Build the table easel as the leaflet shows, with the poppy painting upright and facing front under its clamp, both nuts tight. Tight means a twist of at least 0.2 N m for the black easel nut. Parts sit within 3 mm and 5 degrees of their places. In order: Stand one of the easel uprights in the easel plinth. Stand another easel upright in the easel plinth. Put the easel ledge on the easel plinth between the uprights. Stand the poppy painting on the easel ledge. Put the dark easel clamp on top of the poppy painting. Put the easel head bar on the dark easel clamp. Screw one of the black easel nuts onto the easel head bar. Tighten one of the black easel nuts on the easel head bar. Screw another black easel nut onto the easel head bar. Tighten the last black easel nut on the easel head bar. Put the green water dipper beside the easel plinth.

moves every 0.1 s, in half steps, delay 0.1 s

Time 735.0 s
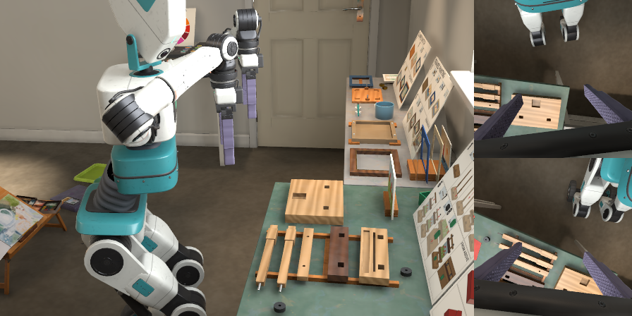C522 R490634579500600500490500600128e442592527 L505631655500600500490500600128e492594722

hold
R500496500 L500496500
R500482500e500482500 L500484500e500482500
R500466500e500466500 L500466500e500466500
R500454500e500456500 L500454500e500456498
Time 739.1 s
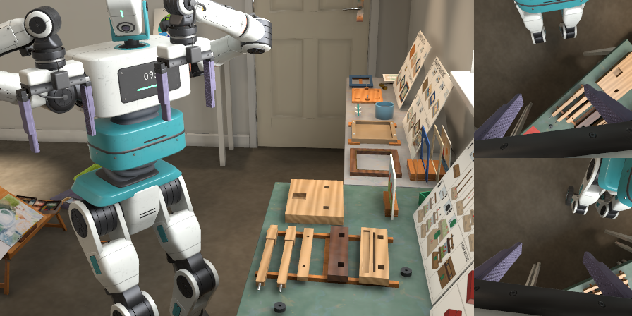C522 R397611548500600500573500568128e327569555 L467608581500600500573500568128e511571633

R504500499 L502500501 B501500492
B507500498
L502500500 B519500501
B533500501
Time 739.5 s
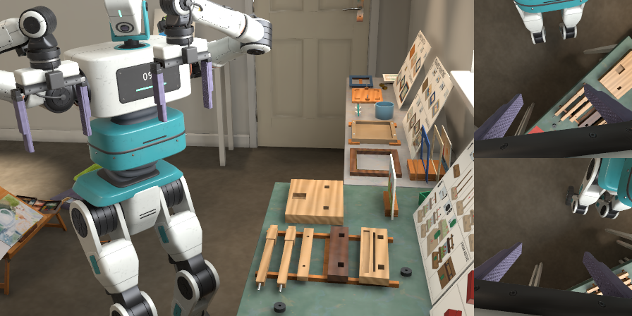C522 R398611546500600500574500567128e328568554 L468607579500600500574500567128e514571629

B545500500
B554500500
B559500500
B560500500
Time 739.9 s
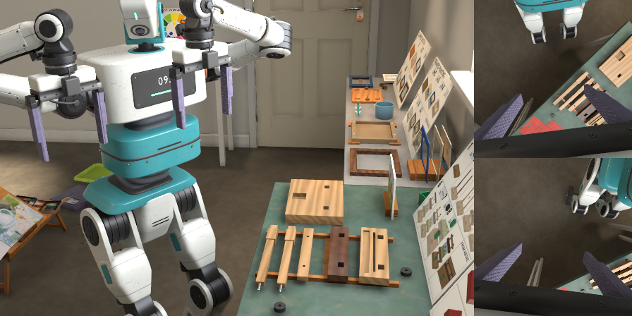C522 R414611529500600500574500567128e343568537 L483608561500600500574500567128e529571613

R500500500 B556500500
B548500500
B537500500
B525500500
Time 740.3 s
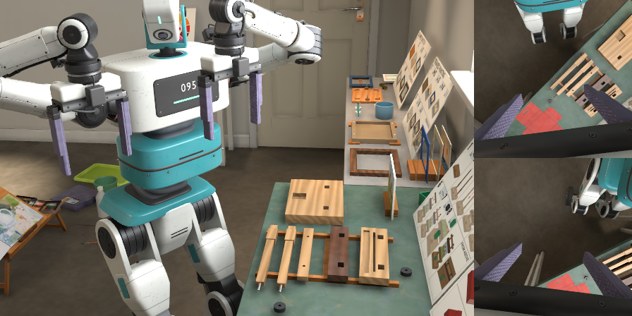C522 R429611512500600500574500567128e358568521 L498608545500600500574500567128e543571596

hold
B501500505
B499500513
B500500523
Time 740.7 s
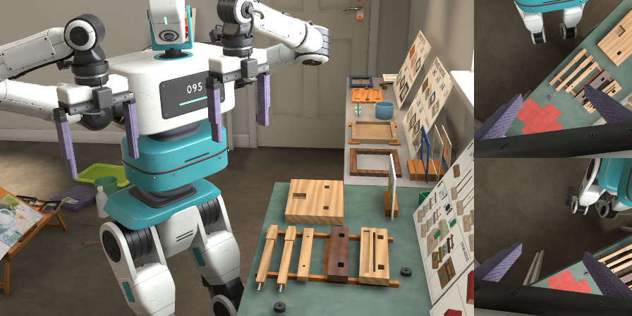C522 R431611511500600500573500568128e361568517 L500608545500600500573500568128e545571596

B500500533
R502500500 B500500543
L500498502 B501500551
R502500501 L502500501 B501500558
